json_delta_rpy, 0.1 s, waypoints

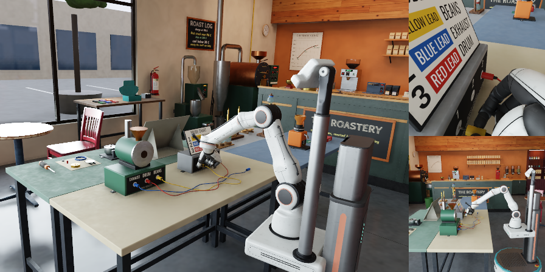R 708 -255 42, 53 -7 -85, -14 -99 -1, 0, tips 24 51 154, 26 82 156, 9 64 89, -14 61 80, -31 59 73. Base. Camera -329 1309 691, 53 -81 -24, -83 -56 4

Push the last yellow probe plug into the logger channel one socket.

{"arm": {"position": {"x": 4.9, "y": -0.8, "z": -0.1}, "thumb": {"thumb_x": 1.0, "thumb_y": 6.2, "thumb_z": -2.2}, "index": {"index_x": 1.0, "index_y": -7.6, "index_z": -4.0}, "middle": {"middle_x": 0.0, "middle_y": -0.5, "middle_z": 0.4}, "ring": {"ring_x": -0.2, "ring_y": -0.2, "ring_z": -0.4}, "little": {"little_x": 0.6, "little_y": -0.1, "little_z": 0.0}}, "base": {"forward": 0.0, "left": 0.6, "turn_left": 0.0}}
